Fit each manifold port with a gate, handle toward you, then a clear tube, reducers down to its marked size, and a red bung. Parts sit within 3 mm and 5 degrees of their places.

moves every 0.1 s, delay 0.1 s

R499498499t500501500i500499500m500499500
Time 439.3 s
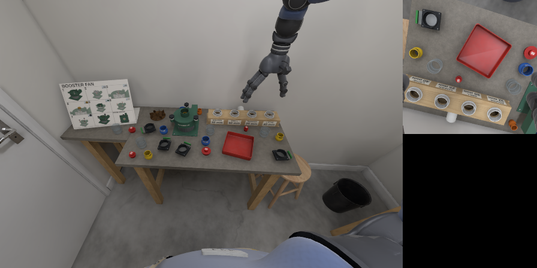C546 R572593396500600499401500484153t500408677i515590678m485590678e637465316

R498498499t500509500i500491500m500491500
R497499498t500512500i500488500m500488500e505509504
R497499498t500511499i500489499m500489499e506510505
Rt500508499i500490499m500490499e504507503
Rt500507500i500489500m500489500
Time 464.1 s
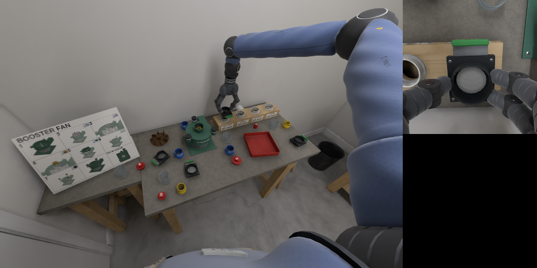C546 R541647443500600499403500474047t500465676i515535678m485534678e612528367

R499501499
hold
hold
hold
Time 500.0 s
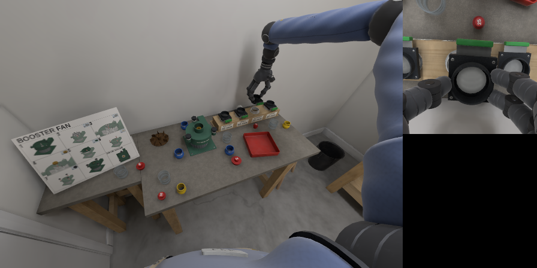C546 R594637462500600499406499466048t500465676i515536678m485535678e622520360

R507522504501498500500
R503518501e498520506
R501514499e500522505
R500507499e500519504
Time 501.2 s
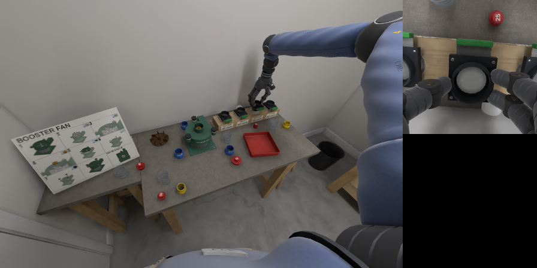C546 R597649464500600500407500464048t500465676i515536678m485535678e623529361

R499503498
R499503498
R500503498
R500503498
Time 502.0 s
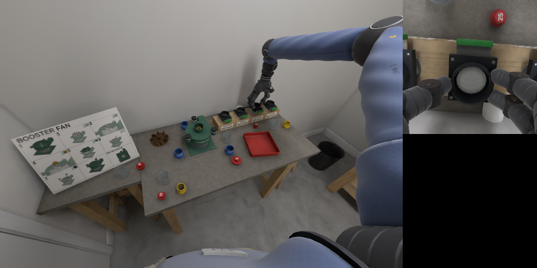C546 R597654463500600500407500464048t500465676i515536678m485535678e623531362

R499503498
R499503498
R499502498
R499501499
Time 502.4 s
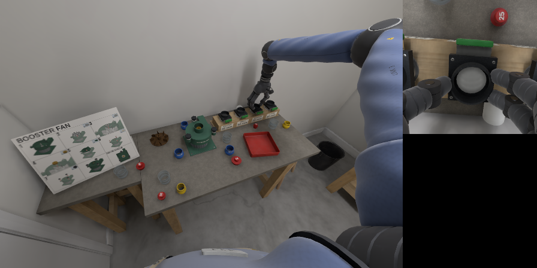C546 R597656463500600500407500464048t500465676i515535678m485535678e623532362

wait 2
R499500498t500510498i500492499m500493499
R499499498t500499500i500499500m500499500
R499498498t500499500i500501500m500501500
Rt500498500i500503500m500503500
Rt500497500i500504500m500504500
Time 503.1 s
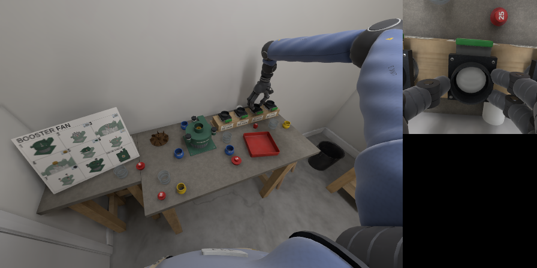C546 R597655463500600500407500464051t500463676i515537678m485536678e623533362

Rt500492500i500508500m500508500
Rt500491500m500507500
hold
Rt500497500
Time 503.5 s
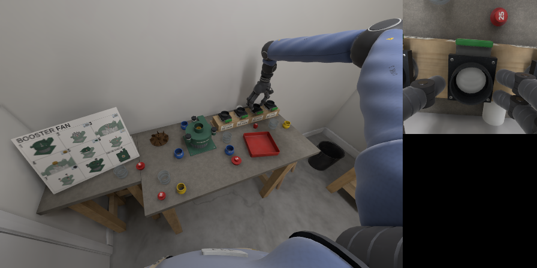C546 R597656463500600500407500464066t500455676i515544678m485543678e623533362

R500495499t500497500i500503500m500504500
R500487499i500503500
R502481496
R508478489
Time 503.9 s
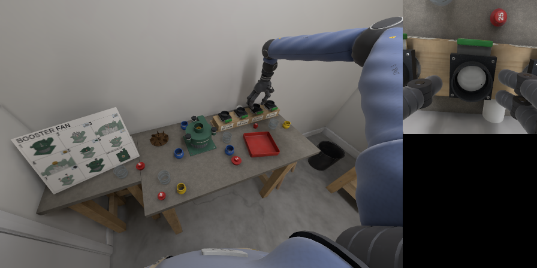C546 R597653463500600500407500464072t500452676i515547678m485547678e624532361

R518481480
R528489471e528492481
R535497465e535497476
R536502464500501500500e537504474
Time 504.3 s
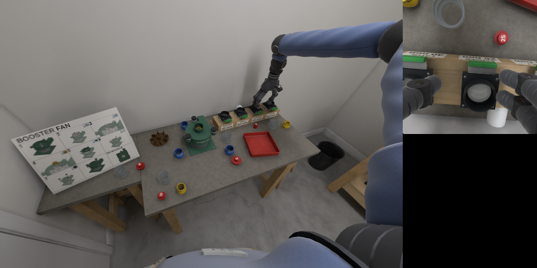C546 R607647454500600500407500464073t500452676i515547678m485547678e634527355

R534507466e533508476
R529512470e525508481
R523516476e519509485
R516520482e512514492
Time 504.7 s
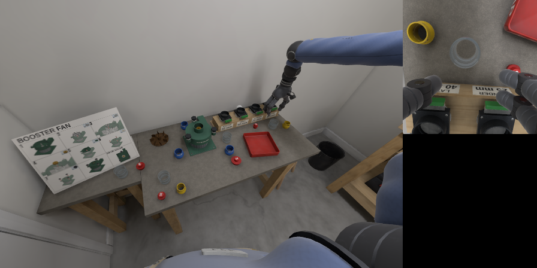C546 R621653440500600501407500464073t500452676i515547678m485547678e651528341

R510521488e508521497
R505520493e505524500
R502516496500501500500e501520503
R500508498
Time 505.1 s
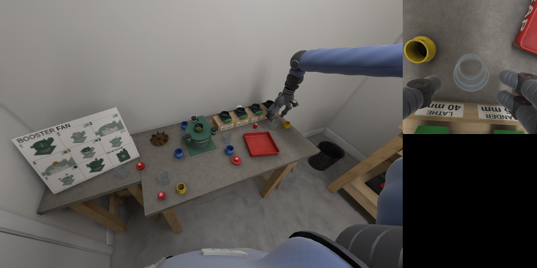C546 R624661437500600500407500464073t500452676i515547678m485547678e654534339

hold
hold
hold
R499502499
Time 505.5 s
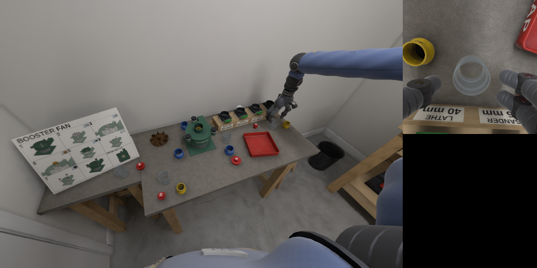C546 R624663437500600500406500465073t500452676i515547678m485547678e654536339

R499507499
R499512498
R499514498t500504500i500496500m500496500
R499512498t500505500i500495500m500495500
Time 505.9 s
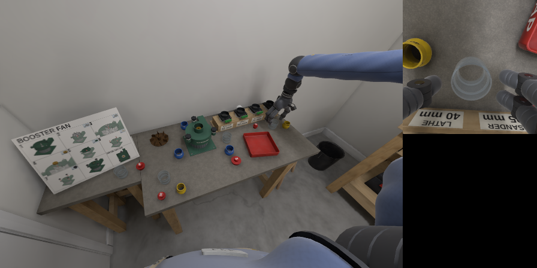C546 R624667437500600500406500465073t500452676i515547678m485547678e654538340

R499509499i500495500m500495500
Rt500505500i500495500m500495500
Rt500503500i500498500m500498500
Rt500508499i500494499m500494499
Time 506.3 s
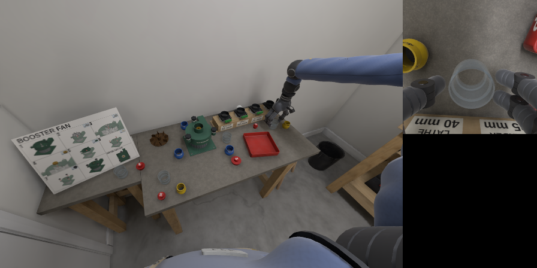C546 R624671437500600500406500465061t500458676i515541678m485541678e654540341

Rt500506500i500493500m500493500
Rt500511500i500488500m500488500
Rt500504500i500497500m500497500
Rt500510497i500493498m500494498
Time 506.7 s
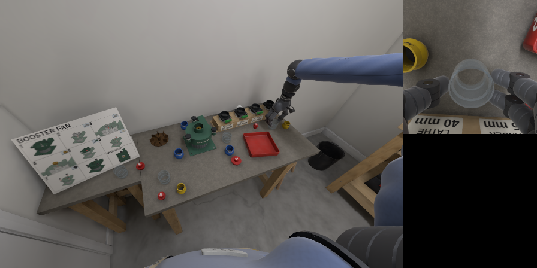C546 R624671437500600500406500465049t500465676i515536678m485535678e654540341

Rt500518495i500488497m500489497
Rt500518495i500486497m500488497
Rt500519495i500484497m500485497
hold
Ri500483496
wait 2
R499491499
R500481499
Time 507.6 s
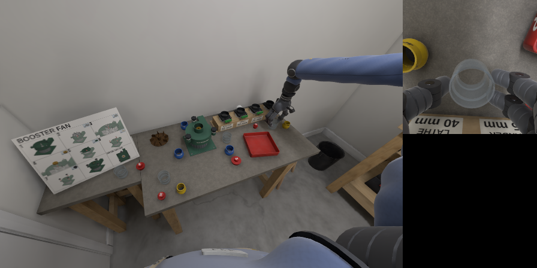C546 R624670437500600500406500465047t500466676i515536678m485534678e654540341

R499469501
R500461503e495486503
R499453511e489482508
R499450520e482479513
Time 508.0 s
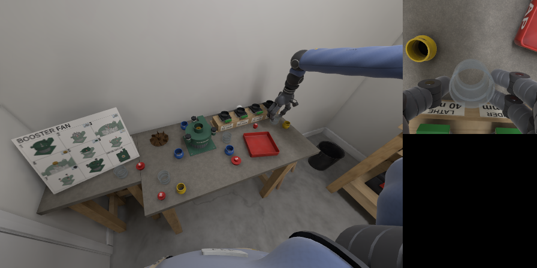C546 R624657438500600500406500465047t500466676i515536678m485534678e654535339

R499455530e472484523
R499464537e464490530
R499475540e458495534
R499483540
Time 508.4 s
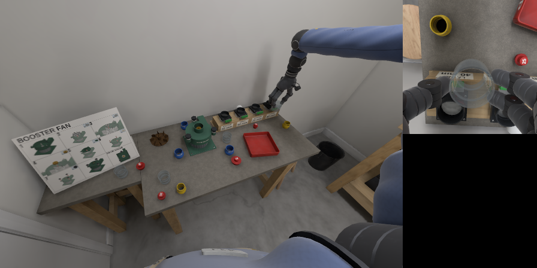C546 R624641452499600500406499465047t500466676i515536678m485534678e646528346

R500489536
R500493532
R500497528
R499501523
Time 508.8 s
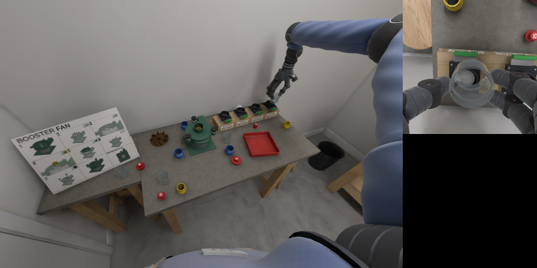C546 R625637469499600500406499465047t500466676i515536678m485534678e625529360

R499506515
R499509508
R500506502
hold
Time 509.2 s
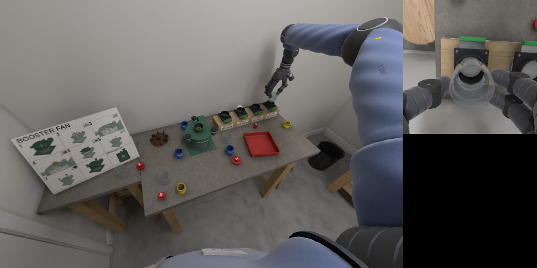C546 R625640474499600500406499465047t500466676i515536678m485534678e618532364

hold
hold
hold
hold
R499499497
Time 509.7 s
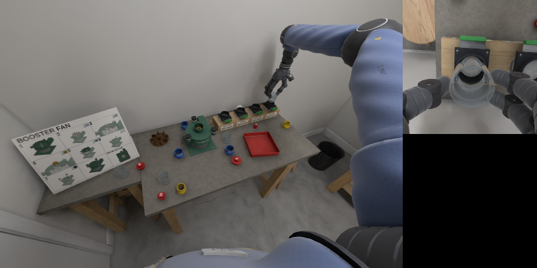C546 R625640474500600500406500465047t500466676i515536678m485534678e618533365

hold
hold
hold
R499499497
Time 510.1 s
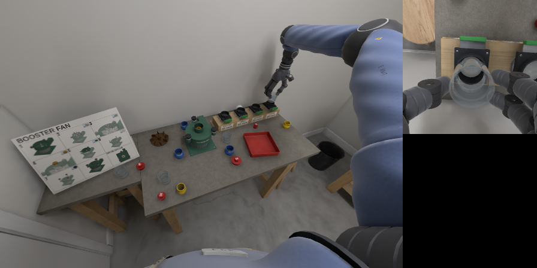C546 R625640474500600500406500465047t500466676i515536678m485534678e618533364

R499501496
R499502496
R499502497
R499503498
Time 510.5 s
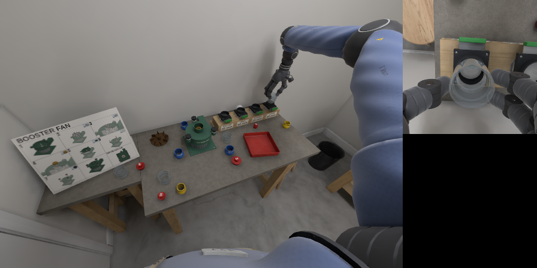C546 R625642474500600500406500465047t500466676i515536678m485534678e619533364

R499503498
R499503498
R499503498
R500503498
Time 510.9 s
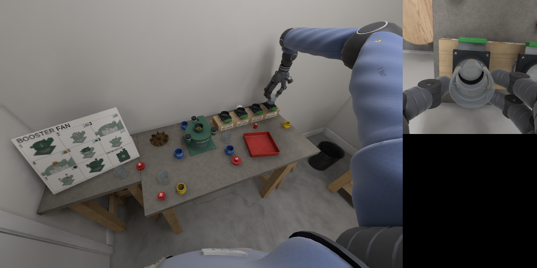C546 R625644474500600500406500465047t500465676i515536678m485534678e619535364

R499503498
R499503497
R499504497
R499503498
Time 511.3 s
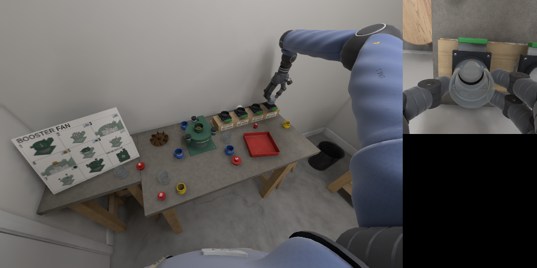C546 R625646474500600500406500465047t500465676i515536678m485534678e619536364

R499502498
R499501498
R499500497
hold
hold
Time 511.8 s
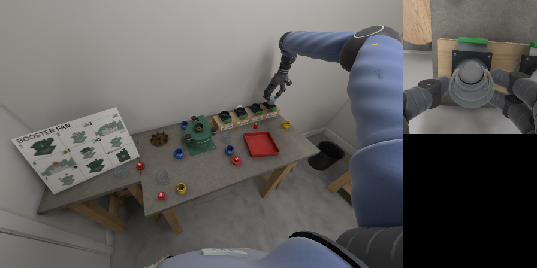C546 R625647474500600500406500465047t500465676i515536678m485534678e619537365

Rt500514496i500488497m500490498
R499499497t500505499i500496499m500496499
Rt500499500i500501500m500501500
Rt500498500i500502500m500502500
R499498497t500497500i500503500m500503500
Rt500496500i500504500m500504500
R499498498t500491500i500508500m500509500
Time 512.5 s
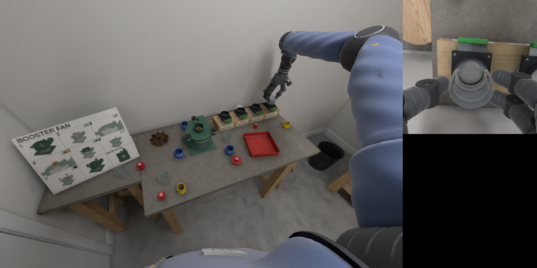C546 R625647473500600500406500465054t500462676i515538678m485537678e620536364

Ri500506500
R499498498m500505500
R499497498t500496500i500503500m500504500
R499490498i500503500m500503500
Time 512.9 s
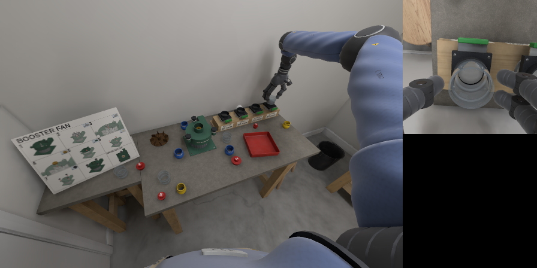C546 R625647474500600500406500465068t500454676i515544678m485544678e619537364

R498482497
R494476494500499500500
R489475489500498500500
R478480480499496500500
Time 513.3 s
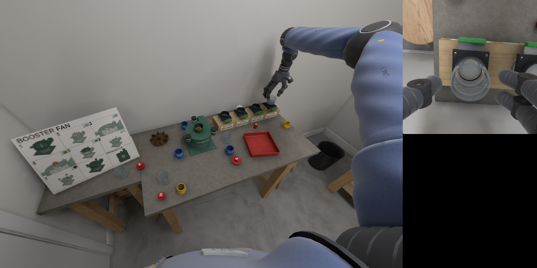C546 R624642473500600501406500465073t500452676i515547678m485547678e621533363

R468487472499495500500e516486488
R458492466500494500500e520488486
R452494461500492500500e519492487
R449498459499490500500e516494487
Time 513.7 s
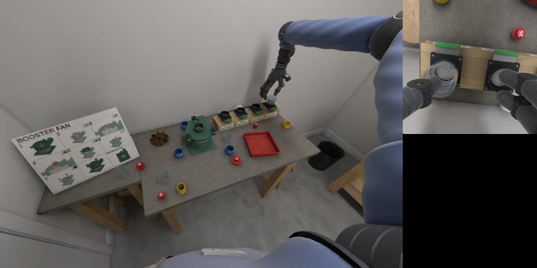C546 R612636463500600501409501459073t500452676i515547678m485547678e630525356

R448501458499489501500e512498491
R448501458499489501500e509498493
R449502458499488501500e506501496
R448503458499488501500e501499499
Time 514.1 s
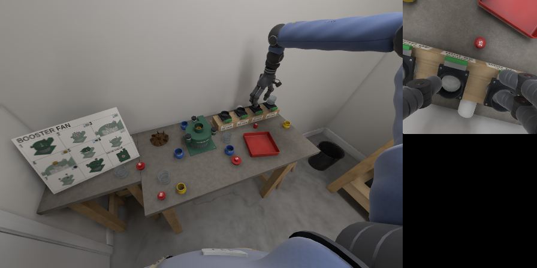C546 R591636446501600501416501445073t500452676i515547678m485547678e637522351

R448504458499488501500
R448504459499488501500
R450506459499489501500
R453510461499490501500e490503508
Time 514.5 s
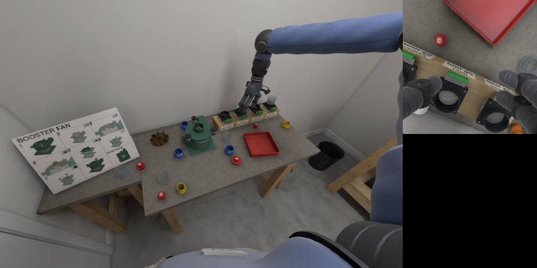C546 R570638429501600501427501432073t500452676i515547678m485547678e638521350

R456513465499491501500
R461517469499492501500
R466521473499493501500
R473524477499494500500
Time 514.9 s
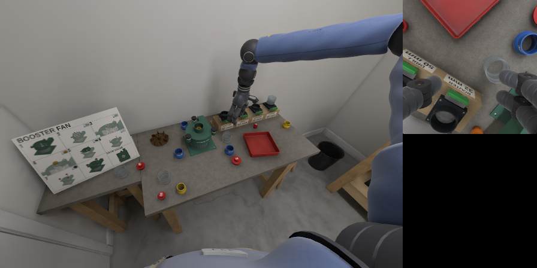C546 R552644415500600501437501422073t500452676i515547678m485547678e634522354

R479525482499496500500
R486525488500497501500e492515508
R491524492500498501500e494512506
R495521495e496513505
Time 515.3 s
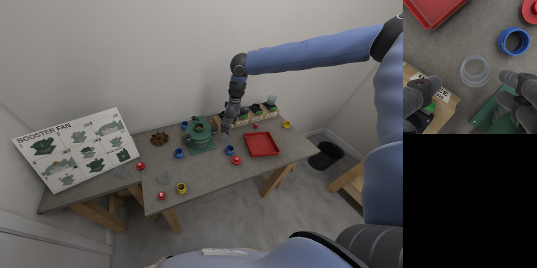C546 R543655408501600500442500418073t500452676i515547678m485547678e629527358

R497516497500499501500
R499509498
hold
hold
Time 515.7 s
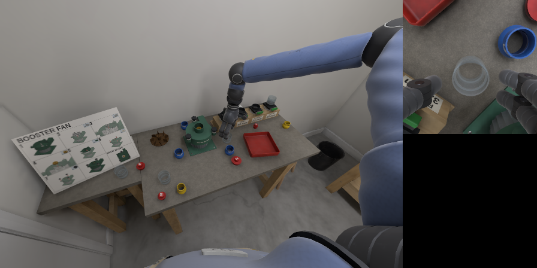C546 R542663406500600500443500418073t500452676i515547678m485547678e628531359

hold
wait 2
R499499500
hold
R499498500
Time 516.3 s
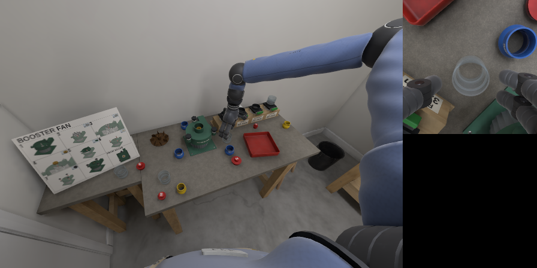C546 R542663406500600500443500418073t500452676i515547678m485547678e628531359

hold
hold
hold
R499501499
R499504498
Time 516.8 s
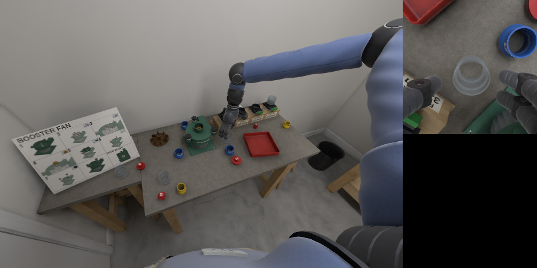C546 R542663407500600500443500418073t500452676i515547678m485547678e628532359

R499508498
R500510498
R500512499
R499511499t500504500i500496500m500496500
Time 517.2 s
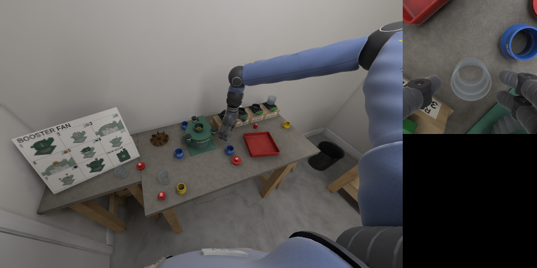C546 R542667406500600500444499417073t500452676i515547678m485547678e628534360

R499508499t500505500i500495500m500495500
R499505499
R500502498t500504500i500495500m500495500
Rt500504500i500497500
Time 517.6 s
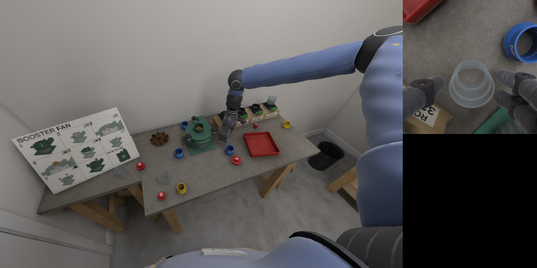C546 R542671406500600500444500417063t500457676i515542678m485542678e627536361

Rt500502500
Rt500505500i500496500m500496500
Rt500503500i500497500m500497500
Rt500510500i500489500m500489500
Rt500505500i500496500m500496500
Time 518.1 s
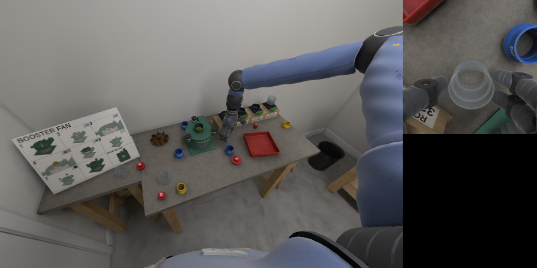C546 R542671406500600500444500417055t500461676i515538678m485538678e627536361

Rt500512497i500491498m500491498
R499499499t500518494i500487496m500487496
Rt500519494m500486496
Rt500520495i500485497m500484497
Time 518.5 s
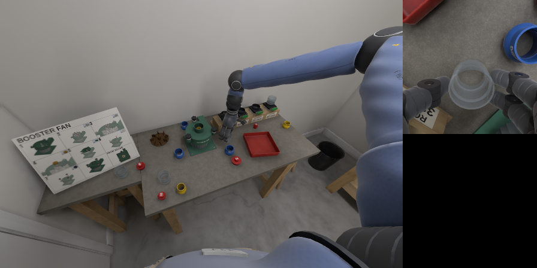C546 R542671406500600500444500417047t500465676i515535677m485535678e627536361

Rt500519495
hold
Rm500484496
R499497499
R499491499
R499481499e501491498
R500470499500501499500e503484496
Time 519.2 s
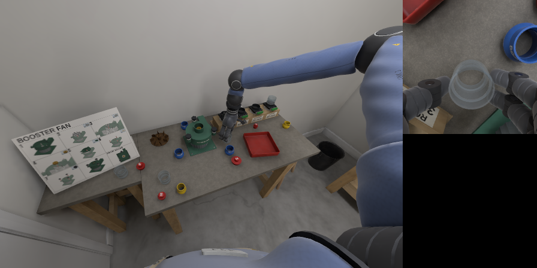C546 R542670406499600500443499417047t500465676i515535678m485535678e628536360

R499460501500504499500e503480495
R498452508500510500500e501479495
R498448518500516500500e497478497
R499455529499521500500
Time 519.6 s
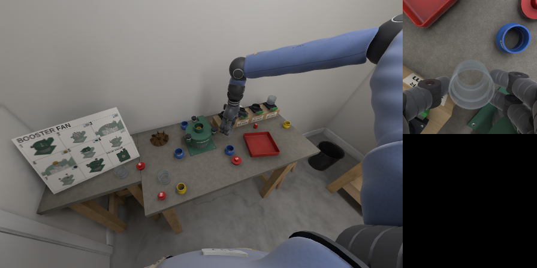C546 R542651409499600500435500424047t500465676i515535678m485535678e629525358

R498465538499522500500
R498477542500521499500
R498485541500519499500e474490512
R497490537500516500500e472485511
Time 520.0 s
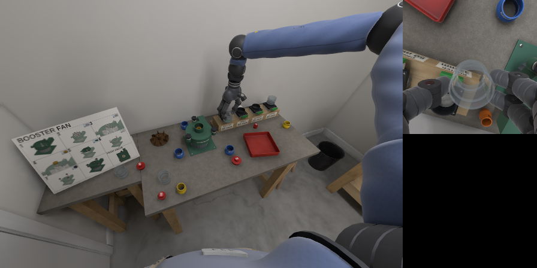C546 R542639423500600500417499444047t500465676i515535678m485535678e624522360

R497492534501513500500e475491510
R499496529501510499500
R499501524501507499500
R499506516
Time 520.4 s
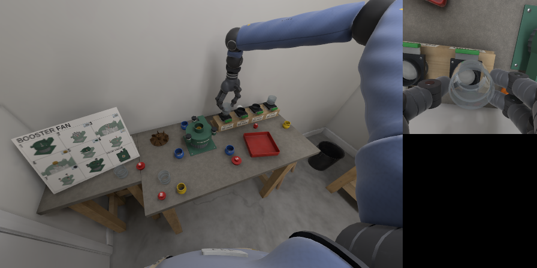C546 R541637438500600499407500462047t500465676i515535678m485535678e614518364

R499509509501501500500
R499506502
hold
hold
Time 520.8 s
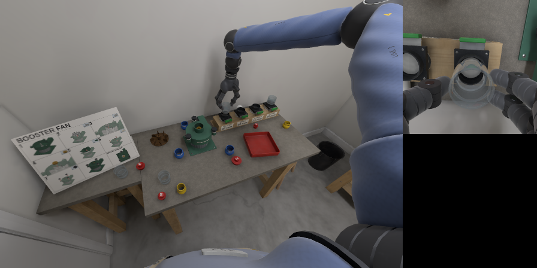C546 R541640443500600499406500465047t500465676i515535678m485535678e610520366

R499498499
hold
R499501499
R499503499
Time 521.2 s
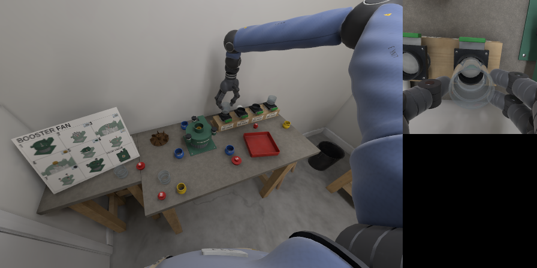C546 R541640443500600500406500465047t500465676i515535678m485535678e610520366

R499504498
R499504498
R500504498
R500504499
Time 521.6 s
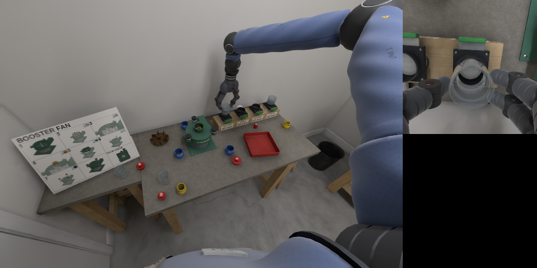C546 R541642443500600500406500465047t500465676i515535678m485535678e610522366

R500504499
R499503498
R499503498
R499504499
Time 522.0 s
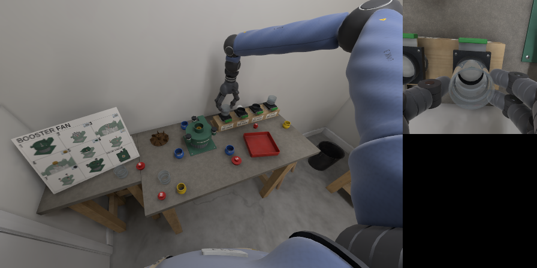C546 R541645443500600500406500465047t500465676i515535678m485535678e611523366

R500504499
R500504498
R500502498
R499501498
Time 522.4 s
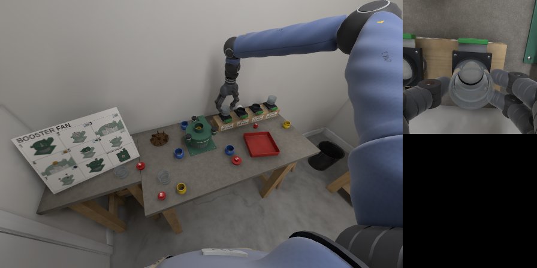C546 R541647443500600500406500465047t500465676i515535678m485535678e611525367

R499501499
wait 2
R499500499t500514496i500489497m500488497
R499499499t500505499i500496499m500496499
Rt500499500i500501500m500501500
R499498499t500498500i500502500m500502500
